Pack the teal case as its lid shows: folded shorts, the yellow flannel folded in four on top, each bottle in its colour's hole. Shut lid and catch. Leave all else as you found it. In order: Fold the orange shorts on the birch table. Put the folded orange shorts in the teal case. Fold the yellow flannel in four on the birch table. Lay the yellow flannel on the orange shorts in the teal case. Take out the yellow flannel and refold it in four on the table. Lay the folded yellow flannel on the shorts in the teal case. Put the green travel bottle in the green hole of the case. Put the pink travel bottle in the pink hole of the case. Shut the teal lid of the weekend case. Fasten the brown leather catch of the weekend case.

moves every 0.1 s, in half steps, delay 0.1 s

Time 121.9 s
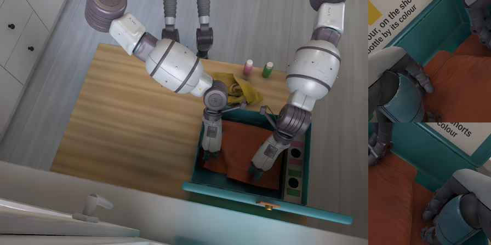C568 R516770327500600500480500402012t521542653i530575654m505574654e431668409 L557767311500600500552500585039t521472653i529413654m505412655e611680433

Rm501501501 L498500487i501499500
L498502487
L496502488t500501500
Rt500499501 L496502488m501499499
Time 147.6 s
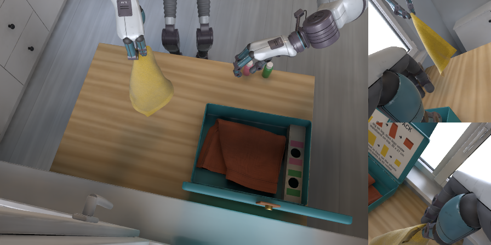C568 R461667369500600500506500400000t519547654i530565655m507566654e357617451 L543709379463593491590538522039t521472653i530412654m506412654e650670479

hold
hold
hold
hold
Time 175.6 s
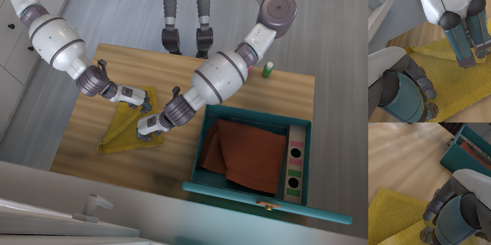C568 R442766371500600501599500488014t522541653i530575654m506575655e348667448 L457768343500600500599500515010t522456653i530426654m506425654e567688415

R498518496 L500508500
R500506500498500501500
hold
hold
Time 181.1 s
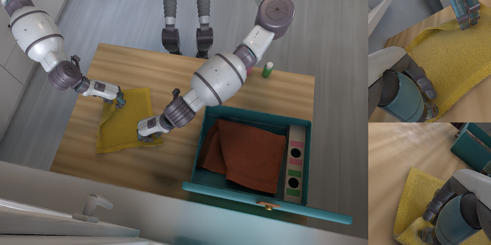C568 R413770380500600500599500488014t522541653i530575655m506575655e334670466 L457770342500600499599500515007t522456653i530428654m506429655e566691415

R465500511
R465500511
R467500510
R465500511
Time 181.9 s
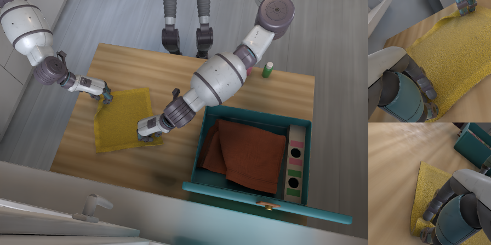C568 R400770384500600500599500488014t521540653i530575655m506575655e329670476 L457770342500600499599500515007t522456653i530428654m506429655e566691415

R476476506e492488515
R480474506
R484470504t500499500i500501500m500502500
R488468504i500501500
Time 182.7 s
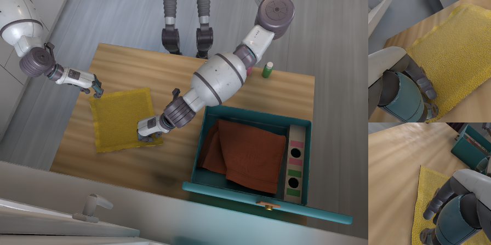C568 R392760387500600500599500488019t521539653i530577655m506578655e326667482 L457770342500600499599500515007t522456653i530428654m506429655e566691415

hold
hold
R499500498500506500500 L501490502501496497500m500499500
R498498496500512500500t500499500i500501500m500501500 L502472504502490499500t499502501i500498501m500498500
R498496496499520498500 L500452509500480500500t499504501i500496501m500495500
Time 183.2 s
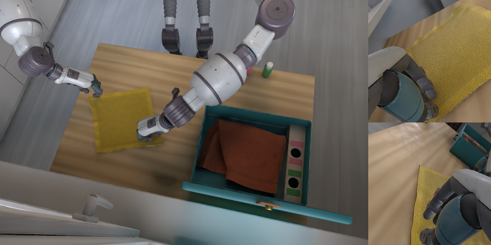C568 R392759386500600500599501486019t521538653i530578655m506578655e325667483 L457769343501600500599499517008t522456653i530427654m506428655e566690415

R498494496499528498500 L499444516500474500500t500502500i500498500m500497500e534444496
R499496498499530498500t500499500i500501500m500501500e491492522 L496450522500470500500t500504500i500497500m500495500e532436497
R496498497500528500500 L496466527502466499500t500501500i500501500m500499500e527440500
R498500496500528500500 L494478532501464502500t500503500i500497500m500497500e522444500
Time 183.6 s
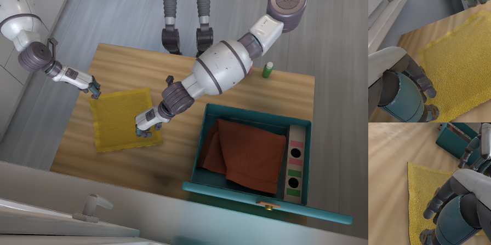C568 R391758386500600500595500468021t521537653i530579655m506579655e324666487 L457760346501600500594499535016t521460653i530424655m506424655e572680415

R498502496500528500500t500499500i500501500m500501500 L494482537501464502500t500501500i500499500m500499500
R496502497498528501500 L493484544501466502500t500503500i500497500m500498500
R498500496498526501500 L488482547500466500500t500501500i500499500m500499500
R497502499499526498500 L487486549502464499500t500502500i500498500m500499500e504470500
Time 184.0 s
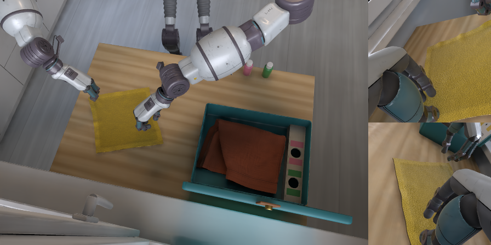C568 R391758385500600500586500450023t521536654i530580655m506580655e323665490 L456756354500600500582500557020t521462653i530422655m506422655e576669415

R499502498499526498500t501499500 L487490549502464499500i500499500e500480500
R496502497500528500500 L487492549501464502500i500499500m500499500e500494500
R498500496498528501500i500501500m500501500 L487492549501464502500i500499500e497502499
R500504500500528500500 L489498548500464500500t500501500m500499500
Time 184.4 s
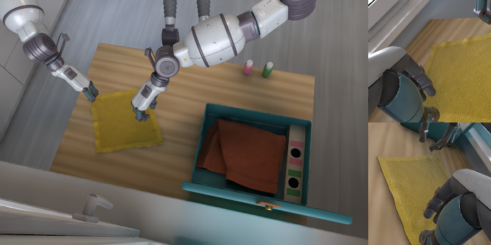C568 R390758384500600500577500436024t521536654i530580655m506580655e322664493 L453753362500600501567499574022t521463653i530421655m506421655e577665415

R499500498498526501500 L486496548500464500500i500499500m500499500
R499500498500526500500 L485498546502464499500i500499500m500499500
R497504499500526500500t500499500m500501500 L486502543502466499500m500499500e471508492
R499504498500528500500 L486504539499466498500t501501500i500499500m500499500e469504491
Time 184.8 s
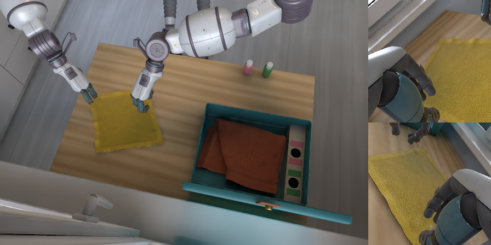C568 R390759384500600500561500421025t522535654i530581655m506581655e321664496 L451753373500600501543499590024t521464653i530420655m506420655e575668415

R498504496500528500500i500501500 L489508539499464498500
R499502498497526499500 L487510540500464500500i500499500m500499500
R499504498498526501500t500499500 L489514539502464499500t500501500
R499506498500526500500 L486520539502466499500t500501500i500499500m500499500e453522492
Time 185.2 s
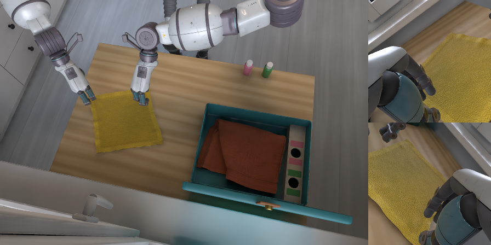C568 R390760384500600500545500411027t522535654i530582655m506582655e320665497 L448754381499600500520500598026t522465653i530419655m506419655e568671413

R501506497500528500500m500501500 L486522539499466498500e449520492
R499506498500528500500 L486526539499464498500t500501500e445526494
R500506500500526500500 L488526538501466497500
R500504500500520500500 L489522531502472499500
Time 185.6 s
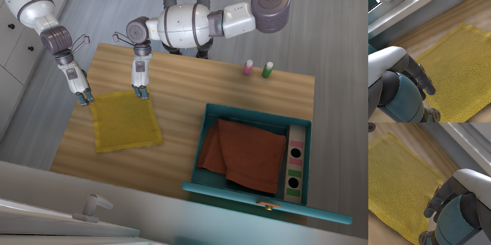C568 R390761383500600500527500404028t521534654i530582655m505583655e321665497 L446759389499600500495500600027t521466653i530418655m506418655e559676412

R500504500500516500500 L491518522502480499500
L495508512499488498500
R500502500
hold
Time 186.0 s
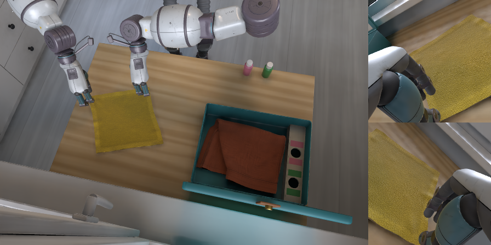C568 R390761383500600500518500402028t521534654i530582655m505583655e321666496 L444761393500600500482500598028t521466653i530418655m506418655e553681412

hold
R503508501 L500510500i500499500m500499500
R504518503t500499500i500501500 L500520500
R506530504 L500530500
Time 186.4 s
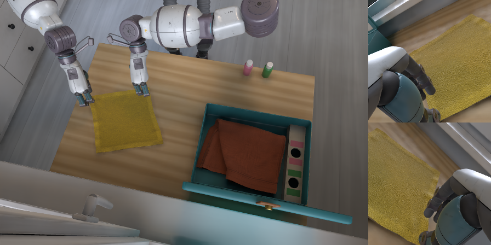C568 R390762383500600500518500402028t521534654i530582655m505583655e321666496 L444762393500600500482500598028t521466653i530418655m506418655e552681412

R509536504e505502484 L500534500t500501500e496514502
R508532503 L501532502e496512502
R505524502498502501500 L503524501e496510502
L502512499
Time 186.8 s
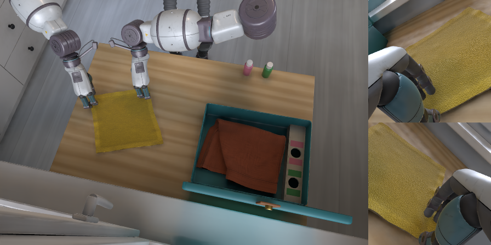C568 R391768384500600500518500402029t521533654i530583655m505583655e322667493 L444768393500600500482500598029t521467653i530417655m506417655e551684412

R501504502 L500506500
hold
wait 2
R500502500
R500504500 L500502500
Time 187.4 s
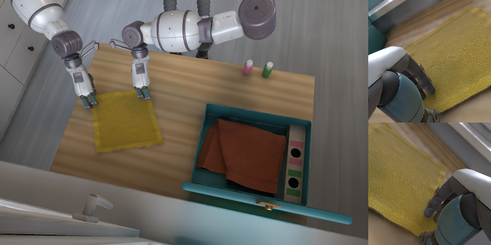C568 R392770384500600500517500402029t521533654i530583655m505583655e322667493 L444770393500600500482500598029t521467653i530417655m506417655e551685412

R500504500 L500504500
R500504500
R500504500 L500504500
R500504500
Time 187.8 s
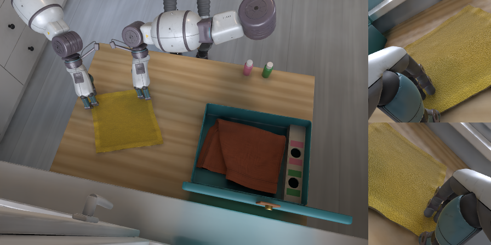C568 R392771384500600500517500402029t521533654i530583655m505583655e322668492 L444770393500600500482500598029t521467653i530417655m506417655e551686412

R500504500
R500504500
Lm500499500
hold
R500504500m501501500 L500504500
hold
Lm501499500
Rm500501500
Ri500501500
Rt500500499
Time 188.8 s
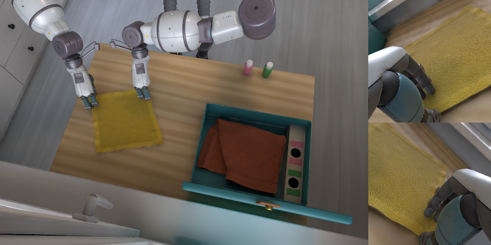C568 R392771384500600499517499402029t521533653i530582655m506583654e322668492 L444770393500600500482500598030t521467653i530417655m506417654e551686412

Rt500502499i500499500m500499500 Lt500498500i500502500m499500501
R499504498t500504499 L501504497i500501500m499499501
R500504496t501512498i500493499m500497499 L500504496t501490498i500506499m500502500
R501504493t502522494i500487496m500494498 L502504495t502479494i500513496m500506498
R501504493t503531489i499480493m500490496 L501502493t503470489i499520493m500510496
R501502493t503526490i499483494m500490497 L501502493t503473489i499519493m500510496
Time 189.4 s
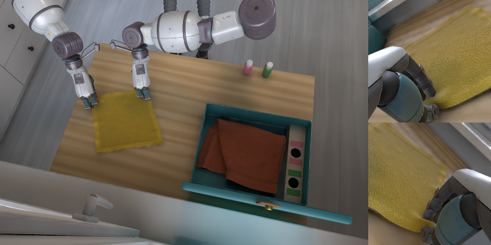C568 R392771383500600499517499402007t523548650i530574652m506578653e322668492 L445770392500600500482500598012t522454651i530424653m506420653e551686412

R502502495i499487495 L502502495
R502502495i500486495m500496499 L502502495t502481492i500515495m500504499
R502502495t502519492i500484495m500496500 L502502495t502480492i500516495m500504500
R501502493i500483494m500495499 L501502493m500504500
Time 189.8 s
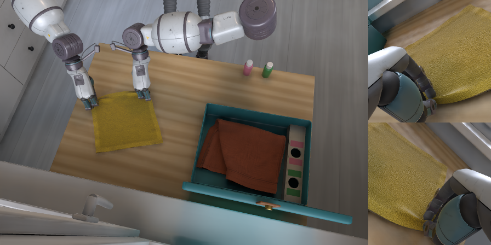C568 R392772382500600500517500402000t523553649i529573652m506571651e323668490 L445771391500600500482500598001t523448649i529427652m506428651e552686412

R501502493t502520491i500482494 L501504493t502478491i500518493m500505499
R501504493t502522490i500481493m500495498 L501504493502500499500t502477490i500519493m500505498
R501504493 L501504493i500520493m501505499
Rm500495499 L502504495t502477490m501505499
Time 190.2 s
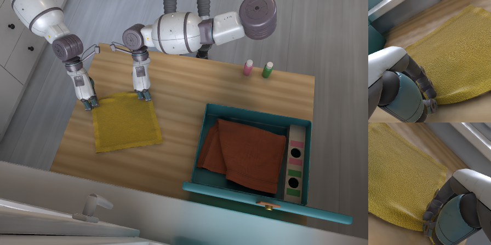C568 R392772381500600499517500402000t523553649i530572653m506569651e323668489 L445771390500600501482499598000t523448650i530427653m506430651e552686412

Rt502523490i499481493 Lt502476489i499520492
Lt502475489i499520492m500505498
Ri500480492m501495498 Lt502474489i498521492m500505498
Rt503525489
Ri500479492m500495498 Lm500505498
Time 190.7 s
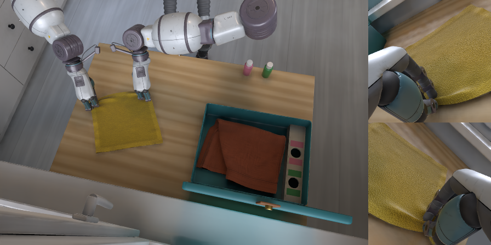C568 R393772381500600499518499402000t522553650i528572654m506568652e323668489 L445771390500600501482499598000t524449650i531428654m506431652e552686412

Lt503473488i500523491m500506498
Rm500495498
Rt503526488i500478491m501494498
Lt503472487i501523490m501507497
R497504499 L502504499
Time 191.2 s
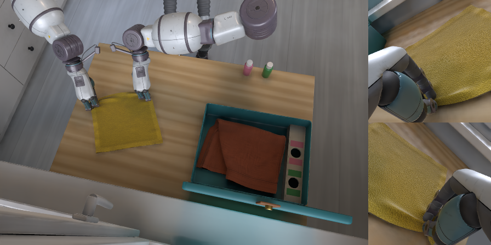C568 R393771381500600499518499402000t523553651i529571654m506566652e323668489 L445770390500600500482500598000t522449651i528429655m506432652e552686412

R499496498 L501494497
R500486496503498501500t502527488 L500484496500500500500i497523490
R501470493 L500468491
R503458489m500494497 L503456489e507472496
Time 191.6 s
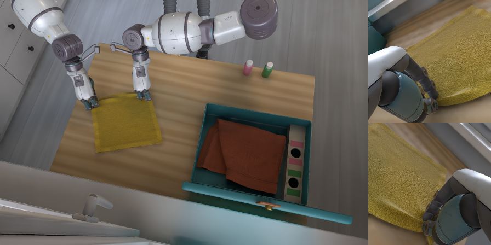C568 R392770380500600500518500402000t523553651i530571654m507566652e323668489 L445769389500600501482500598000t524448651i533430654m506434652e553685412

R505452484i499477490 L505450484t503472487e509466495
R508454480t503527487 L507452478e512468496
R508458476t503527487 L509458473e514470497
R509460469500502500500i502476490 L510460468i498523490
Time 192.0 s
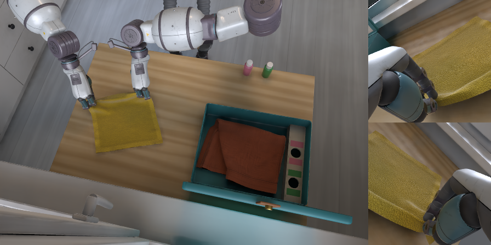C568 R393761378500600500518501402000t522553651i527572654m506565652e323665488 L446760386500600500482500598000t523448651i531429655m506434652e554679412

R511464465 L511462465500502500500t503472487
R513470464 L512468462
R514474461 L513472460
R513478460500502500500e517488462 L514476457
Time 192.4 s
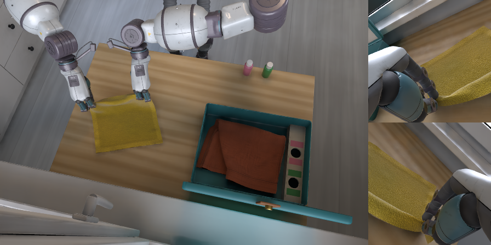C568 R396754371500600501518501402000t524553651i531571654m506565652e325663484 L448752379500600500483500599000t524448651i533430654m506434652e558675411

R514482457m500495498e517486462 L515480454t502471486
R515484454e519486459 L516486452500502500500m500506497
R516490453 L516492452e512488501
R516496453500502500500t502528487 L517496451e507490501
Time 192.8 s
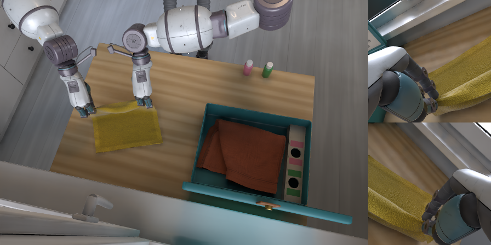C568 R398750363500600501517501401000t524553651i531571654m506564651e328661476 L451748371500600501483499599000t524448651i533430654m506434652e560672412

R515502454 L516500452
R515510454 L516510453498502501500
R514516457i498476490 L515516454
R514518457498502501500m501495498 L515520454
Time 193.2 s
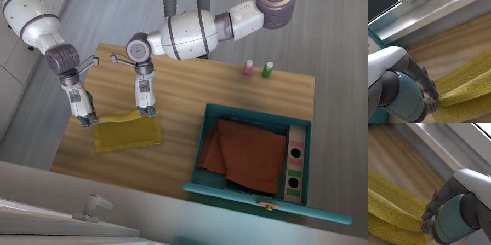C568 R402750353500600501516501401000t524553651i531571655m506564652e333660467 L454748360500600501485499599000t523448651i533430654m506434652e562671412

R515522459 L514526457e500508500
R512528462i501475490 L514530461500502500500
R510534468500502500500m500495498 L511534465
R510534470 L510538468
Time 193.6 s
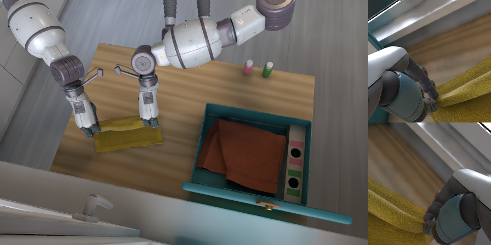C568 R404755344499600501515501401000t522553651i527571655m506564651e338662459 L457753351500600501485499599000t523448651i533430654m506434652e562673412

R510540475t504529486 L510544475498502501500
R505544479e519514477 L508544480
R504538487498502501500 L505540488
R503528492 L501528493
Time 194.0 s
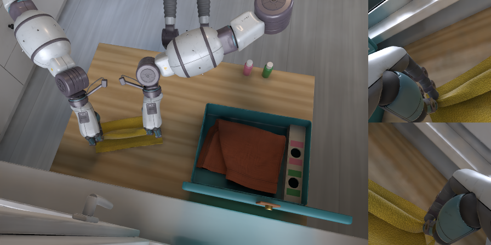C568 R406762339500600501514501401000t522553651i525572655m505563652e343666454 L459761346500600501487499599000t523448651i533430654m506434652e562679412

L501518497
R498504501
Rm501495497 L500498500
hold
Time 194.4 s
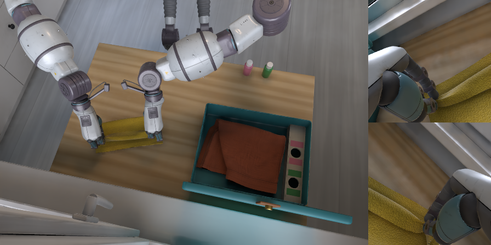C568 R407767338499600500513501401000t522553651i525572655m505563652e344667452 L459766345500600500487500599000t523448651i533430654m506434652e561681413

hold
R499502503 L499500503
R498502505 L499502507
R498502510 L497502513
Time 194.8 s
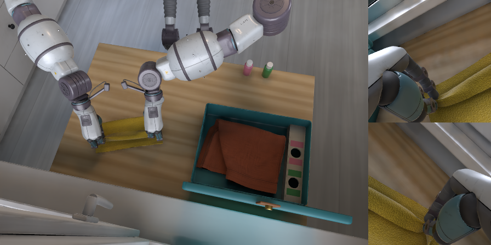C568 R407767338499600500513500401000t522553651i525572655m506564652e344667452 L459766345500600500487500599000t523448651i533430654m506434652e561681413

R497502513 L498502514
R497502513 L497502513e499494498
R498502510 L499502507
hold
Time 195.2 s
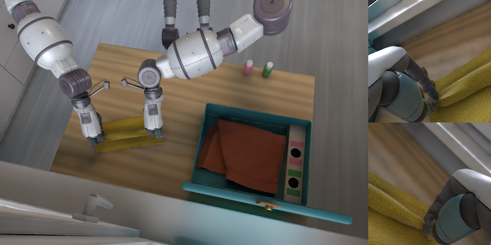C568 R406767341499600500513500401000t522553651i525572655m506564652e342667454 L459766348500600500487500599000t523448651i533430654m506434652e562681413

hold
L500500500
hold
Rt504528487m501495498 Lt502472487
Rt502517493i504483493m501501500 Lt501483492i496513494m500500499
Rt500495499i504500498m500513502 Lt499504500i497497499m500489502
Rt499479501i503512499m500520502 Lt499519502i498486500m500482503
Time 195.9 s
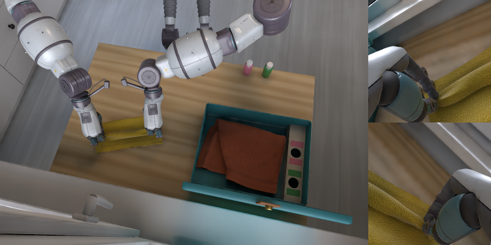C568 R406767341499600500513500401000t522553652i526572655m506564652e342668455 L459766348500600500487500599000t523448651i533430654m506434652e561680413

Rt498476502i501514500m500519502 Lt500523502i499485500m500482502
Rt499479502i501514501 Lt499520502i499486501m500489501
Rt500492501i501505501 Lt499508500i499495500m500496500
Ri500501500 Li500499500
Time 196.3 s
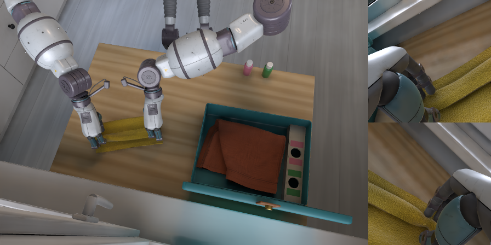C568 R406767341499600500513500401032t522532653i530585655m506584654e342668454 L459766348500600500487500599033t522468653i530415654m506415654e561681413

Rt500501500i500499500 Lt500499500m500501500
hold
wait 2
R500486500 L500486500
R500470500 L500470500500502500500
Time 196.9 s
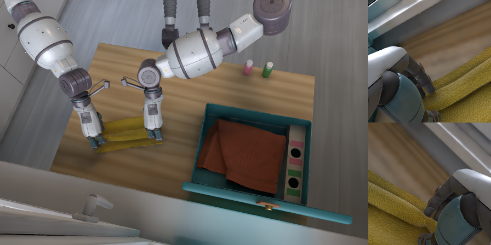C568 R406767341499600500513501401035t522530653i530585655m506585654e342668454 L459766348500600500487500599034t521469653i530414654m506415654e561680413

R502450499499498498500e493474508 L499450498500504500500
R500446500502494499500 L502444499500508500500
R497454499500484500500 L505446497500518500500
R498470501500476500500 L509458500500526500500e533466503
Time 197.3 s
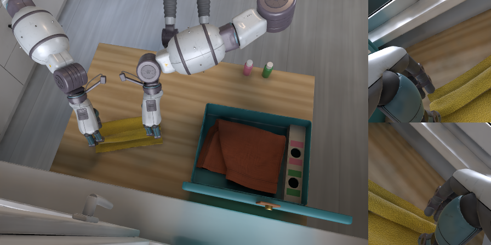C568 R406758341500600500516501401035t522530653i530585655m506585654e341663456 L459756348500600500491500600034t521469653i530414654m506415654e563676412

R496480502500470500500 L512466501500530500500
R494480501500470500500 L514466502500532500500
R490482503502470499500 L519470502500532500500
R491484505501470497500 L526472502500532500500
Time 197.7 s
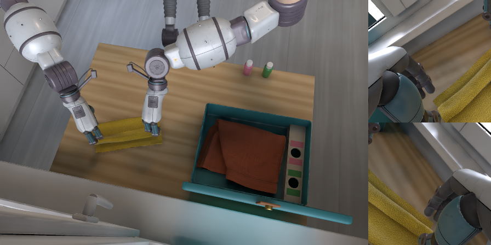C568 R405753341499600500536500407035t522530653i530585655m506585654e339661458 L462749348500600500513500599034t521469653i530414654m506415654e571670414

R489488505499470498500 L530476505500532500500
R486492507500472500500 L534480505503532501500e550480515
R486492507500472500500e495508507 L536482504503532501500
R484494508502470499500e497510504 L540484504500532500500
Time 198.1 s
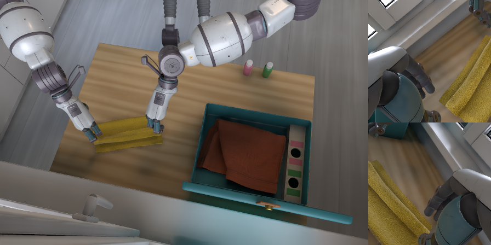C568 R403751342500600500554500416035t522530653i530585655m506585654e338663460 L468745349500600500535500594034t521469653i530414654m506415654e581667416

R482494509500470500500e497510504 L544488507500532500500
R481498512500470500500 L546492510500532500500
R482498509500476500500 L539494507501526502500
R486500507502482499500 L530498505501518502500
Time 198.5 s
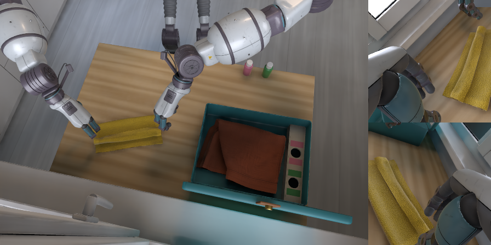C568 R399750344500600500571500429035t522530653i530585655m506585654e337665461 L476742350501600499555501583034t521469653i530414654m506415654e592664421

R493500504 L515500503
hold
hold
hold
R505502502500504500500t500501500i500499500m500499500 L489504505502496499500t500499500i500501500m500501500
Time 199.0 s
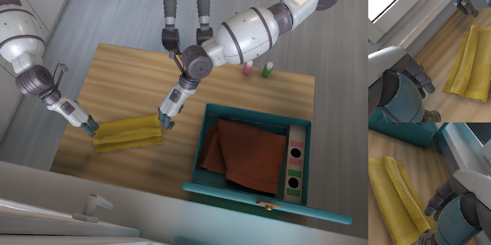C568 R398750345501600500575500433035t522530653i530585655m506585654e337666462 L479742351500600500560500580034t521469653i530414654m506415654e596664423

R511506503498508501500t500503499i500497499 L478510509502490499500t500497500
R516510505499512503500t500501500i500498500 L461518516500482500500t501487497i500507499m500504499
R521514505501516502500t500504500i500497500m500496500 L453524517500474500500t500498500i500502500m500502500
R523518506500518500500t500504500i500497500m500499500 L447528520500472500500t500498500i500503500m500504500e445518476
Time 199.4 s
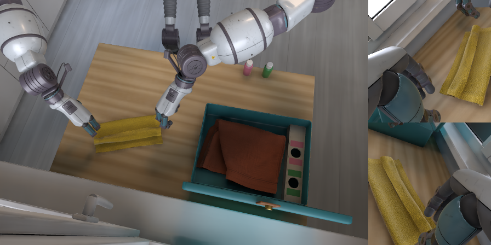C568 R400751346500600500571500430031t522532653i530583654m506584654e337666462 L475744352500600500554500584029t521466653i530416654m506416654e593665421

R523520506500520500500t501514497i500491498m500496499e501486497 L448530518500470500500i500499500m500500501e443516477
R522520507500520500500t499500500i500498500m499499500 L450530517500472500500t501489497i500507498m500504499
R522518507498518501500t499501501i500498501m499496501 L451532514499472498500t500500501i500501500m500502500
R517522507498518501500t499498502i500500501 L450536508499476498500t500498501i500501501m500505500
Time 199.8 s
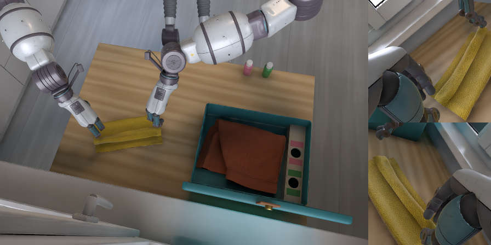C568 R404754347500600501561501421018t522541651i530577653m506581654e337663461 L465750356500600501536499593023t522462652i530419654m506419654e582669417

R516524505500518500500i500497500m500496500 L447536502500478500500i500500502
R514526506500518500500m500499499 L448538495500480500500t500498500i500502500m500504500e435526486
R513528504500518500500t501508498i500494499m501496499 L452540491499482498500t500497500i500505500m500503500e435522488
R513536503500518500500t500502500i500499500m500499500 L464546491499484498500t500494499i500504499e444528493
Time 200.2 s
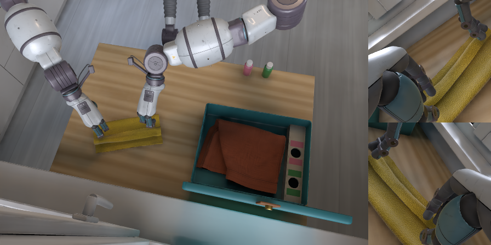C568 R407758348499600501552501414018t521538653i530576655m505578655e338663460 L456756357500600501522499598018t521461653i530421655m506423654e570676414

R511546503500514500500t500503499i500499500 L475554495500486500500t501489497i500507498m500503499e458536497
R507542501500508500500t500508498i500495498m500498499 L487548496t500501500i500501500m500501500e473532500
R503534501t500499500i500501500m500501500 L495534498t500503501i500500501e487522502
R500518500t500504499i500497499m500498499 L500516500m500499501e498506501
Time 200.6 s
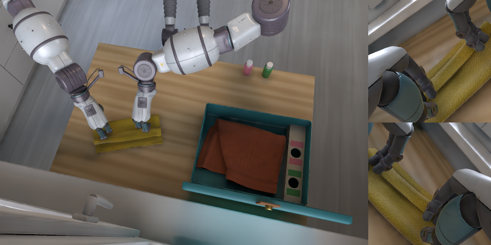C568 R410767349499600501542501409011t522543652i530573654m506576654e339665458 L449767356500600502511498599005t522452652i530428653m506427654e560682413

Rt501507498i500496499m500497499 Le500502500
L501500502
Rt501507498i500496499 Lt500501500
Rt500502500
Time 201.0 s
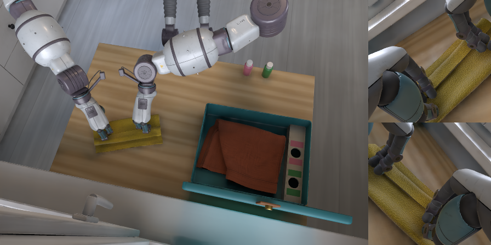C568 R410769349499600501541501409000t522551650i530568652m506573653e340666457 L448769356500600501511499599011t522457653i530426655m506426655e560683413

Rt500498501i500500501m500500501
Rt499497501i500501501 Lt499501500m500499500
R500502500t499496501 L500502500
Ri500501500 Lt499501500
R500504500t500497501
